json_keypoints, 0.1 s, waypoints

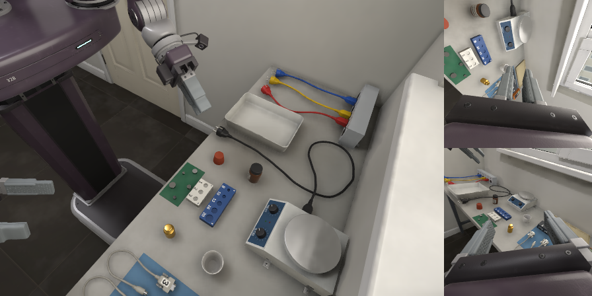R 336 -234 245, 75 63 -19, 65 -67 37, 94. L 458 104 291, 77 -23 -60, 53 -30 80, 21. Camera 686 -209 652, -28 53 -80, 85 53 5
{"right": {"points": [245.9, -309.6, 267.8, 299.5, -196.2, 224.0, 373.4, -272.1, 266.1]}, "left": {"points": [366.2, 131.8, 362.9, 469.2, 97.8, 307.8, 447.7, 110.0, 275.2]}}

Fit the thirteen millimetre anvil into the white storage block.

{"right": {"points": [246.0, -309.1, 267.6, 299.5, -195.7, 223.8, 373.4, -271.6, 266.1]}, "left": {"points": [355.2, 106.4, 314.2, 461.5, 86.2, 258.5, 436.2, 81.6, 226.8]}}
